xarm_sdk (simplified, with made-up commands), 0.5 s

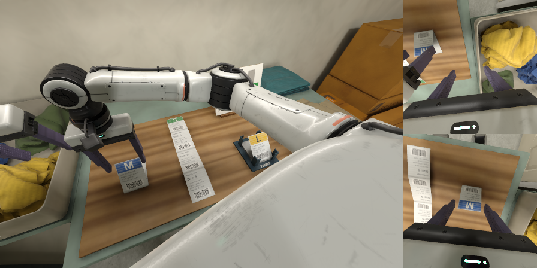R 454 23 103, 0 1 -100, 23 97 1, 88. L 547 174 179, 34 -8 -94, 23 97 0, 88. Camera 135 -43 502, 55 -36 -76, -55 -83 0
right.set_servo_cartesian([454.2, 22.7, 103.4, 179.6, -0.1, 166.5])
right.set_gripper_position(587)
left.set_servo_cartesian([547.2, 174.2, 179.5, -179.8, 20.3, 166.5])
left.set_gripper_position(586)

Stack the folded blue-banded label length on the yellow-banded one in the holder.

right.set_servo_cartesian([455.8, 23.2, 84.1, 179.9, 0.1, 166.5])
left.set_servo_cartesian([549.0, 176.6, 179.5, -179.9, 19.8, 166.5])
